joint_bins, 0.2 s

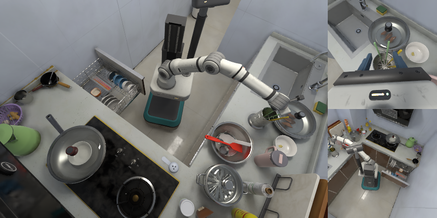R joints -67 41 57 40 56 116, 250 753 1056, -31 64 -71, 90 43 0, 61. Torso joints 383. Base. Camera 775 102 1857, -40 -6 -92, -22 98 3

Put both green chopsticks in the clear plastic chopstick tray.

127 130 126 128 127 129 141 128 128 128 128
